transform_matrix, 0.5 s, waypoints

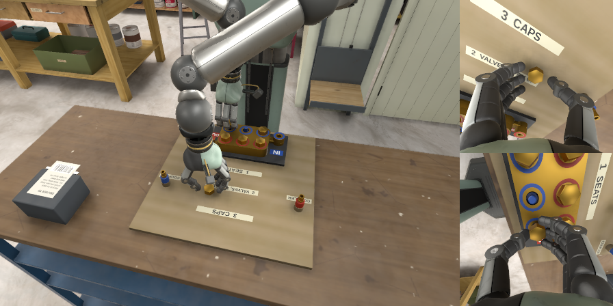R 364 -30 84, 5 -2 -100, 100 -3 5, 22, tips 0 -19 145, 23 12 145, 0 21 147, -23 14 145. L 594 -35 48, -2 4 -100, 43 -90 -4, 38, tips 0 29 145, 23 -27 147, 0 -27 147, -23 -27 146. Base. Camera 1013 140 618, -68 -18 -71, -24 97 -2
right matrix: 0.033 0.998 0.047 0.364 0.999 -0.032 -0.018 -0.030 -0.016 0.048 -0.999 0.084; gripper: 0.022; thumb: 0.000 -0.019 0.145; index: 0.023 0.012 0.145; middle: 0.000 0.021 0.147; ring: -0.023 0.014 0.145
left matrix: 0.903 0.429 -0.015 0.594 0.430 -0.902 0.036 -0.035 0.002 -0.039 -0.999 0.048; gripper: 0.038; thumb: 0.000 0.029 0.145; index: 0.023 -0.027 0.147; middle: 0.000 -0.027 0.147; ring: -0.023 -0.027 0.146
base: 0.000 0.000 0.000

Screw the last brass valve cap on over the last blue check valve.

right matrix: 0.032 0.998 0.047 0.364 0.999 -0.032 -0.017 -0.030 -0.016 0.048 -0.999 0.079; gripper: 0.008; thumb: 0.000 -0.012 0.143; index: 0.023 0.013 0.145; middle: 0.000 0.011 0.144; ring: -0.023 0.014 0.146
left matrix: 0.906 0.423 -0.015 0.594 0.423 -0.905 0.036 -0.034 0.001 -0.039 -0.999 0.033
